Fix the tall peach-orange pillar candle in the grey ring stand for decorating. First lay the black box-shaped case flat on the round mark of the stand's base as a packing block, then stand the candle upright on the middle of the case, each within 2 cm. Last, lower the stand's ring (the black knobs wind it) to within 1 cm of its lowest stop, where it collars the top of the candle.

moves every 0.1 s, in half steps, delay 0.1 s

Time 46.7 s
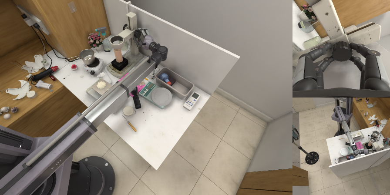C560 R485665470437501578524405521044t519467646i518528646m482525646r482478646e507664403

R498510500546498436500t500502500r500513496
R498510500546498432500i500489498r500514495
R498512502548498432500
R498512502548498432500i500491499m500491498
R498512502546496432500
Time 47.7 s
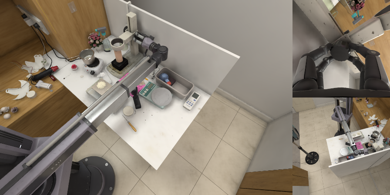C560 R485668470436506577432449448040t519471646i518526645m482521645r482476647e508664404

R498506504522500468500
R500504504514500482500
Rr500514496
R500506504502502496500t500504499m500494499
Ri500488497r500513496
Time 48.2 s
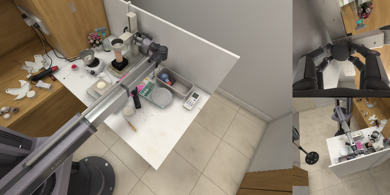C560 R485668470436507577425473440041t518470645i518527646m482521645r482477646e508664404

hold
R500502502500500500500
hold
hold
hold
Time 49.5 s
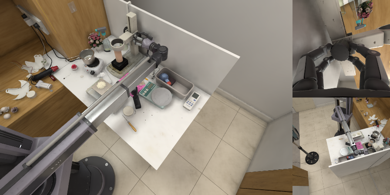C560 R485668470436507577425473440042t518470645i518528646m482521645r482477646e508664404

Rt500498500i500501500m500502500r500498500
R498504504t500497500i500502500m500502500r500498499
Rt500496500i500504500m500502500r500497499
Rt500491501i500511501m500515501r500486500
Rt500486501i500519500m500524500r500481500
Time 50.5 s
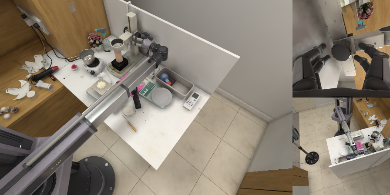C560 R485669470437507577424474440082t519454646i518552646m482548645r482460647e508664403

R502502502i500495500m500492501r500492499
R510502494i500496500m500488501r500492499
R520502480r500492499
R534502460500502500500i500499500m500495500r500492499
R540500444500504500500
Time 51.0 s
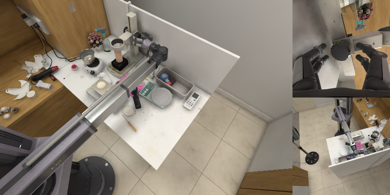C560 R486669468437508577424474441075t519455646i518545646m482548646r482455647e509664402

R540500428500506500500
R532500418500510500500r500502500
R520500420500512500500r500504500
R510500430500514500500r500505500
R504500446500512500500r500503500
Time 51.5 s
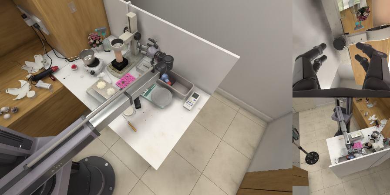C560 R495669450443508582420474446075t519454646i518545646m482546646r482451646e513664383

R500500460500508500500
R500500476500506500500
hold
hold
hold
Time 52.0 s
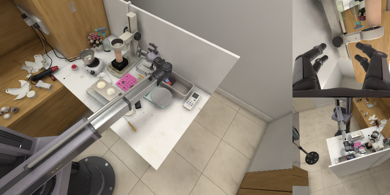C560 R496669441449508586416475452075t519454646i518545646m482546646r482454646e509664372

hold
hold
hold
hold
hold
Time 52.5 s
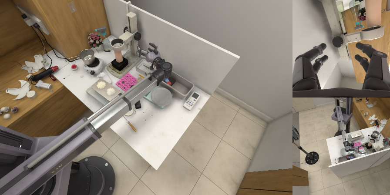C560 R496669441449508585416474452075t519454646i518545646m482546646r482454646e509664372

hold
hold
hold
hold
hold
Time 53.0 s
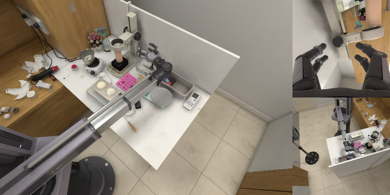C560 R496669441449508585416474452075t519454646i518545646m482546646r482454646e509664372

done
